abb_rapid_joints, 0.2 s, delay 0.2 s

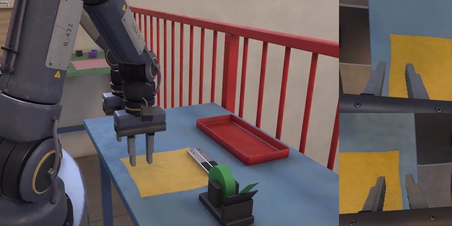R joints -51 31 -13 120 -13 43 -41, 312 -13 88, 0 0 -100, -100 0 0, 29. L joints -5 17 17 131 -34 46 -42, 312 137 87, 0 0 -100, 100 0 0, 29. Torso joints 530. Base. Camera 117 -747 474, 32 89 -34, 94 -34 0
T_ROB_R: MoveAbsJ [-50.7,31.0,-13.2,120.1,-13.1,42.9,-41.0], vmax, fine, tool0;
T_ROB_R: g_MoveTo 29.4;
T_ROB_L: MoveAbsJ [-5.2,17.1,16.5,130.6,-33.7,45.6,-41.9], vmax, fine, tool0;
T_ROB_L: g_MoveTo 29.2;
Set_torso [529.8];
Set_base [0.0,0.0,0.0];

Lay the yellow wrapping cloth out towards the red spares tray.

T_ROB_R: MoveAbsJ [-49.6,37.4,-12.8,119.7,-13.3,36.9,-40.1], vmax, fine, tool0;
T_ROB_L: MoveAbsJ [-7.6,24.0,13.8,131.3,-39.8,39.7,-35.1], vmax, fine, tool0;
